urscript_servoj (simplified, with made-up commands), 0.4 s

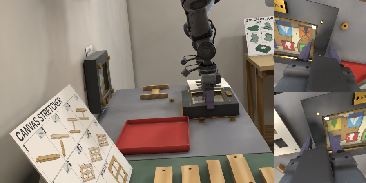R joints 72 53 -112 116 -61 -25 -31, 328 -254 936, 0 0 -100, 1 100 0, 60. L joints 80 2 -120 98 -61 -14 5, 329 -13 936, 0 0 -100, 0 100 0, 60. Torso joints 594. Base. Camera 433 1526 1349, 11 -97 -22, -99 -9 -10
right: servoj([1.2568, 0.9180, -1.9550, 2.0175, -1.0581, -0.4329, -0.5419])
right: rq_move(93)
left: servoj([1.3955, 0.0371, -2.0994, 1.7092, -1.0603, -0.2440, 0.0858])
left: rq_move(93)
set_torso([0.594])
set_base([0.000, 0.000, 0.0000])

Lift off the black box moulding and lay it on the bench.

right: rq_move(202)
left: rq_move(164)
set_base([0.000, 0.000, 0.0004])
